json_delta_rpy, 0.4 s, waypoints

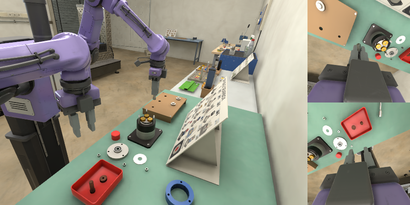R 319 -223 197, 0 0 -100, -57 -82 0, 31. L 467 137 182, 0 1 -100, -5 -100 -1, 10. Base. Camera 562 -557 488, -12 88 -46, 98 17 7

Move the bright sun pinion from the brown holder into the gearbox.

{"right": {"position": {"x": 0.1, "y": -0.3, "z": -0.4}}, "left": {"position": {"x": -13.1, "y": -99.9, "z": 6.3}, "rotation": {"roll": -0.4, "pitch": -0.1, "yaw": 2.9}, "grip": 0.00}, "base": {"forward": 0.1, "left": 0.0, "turn_left": 0.0}}
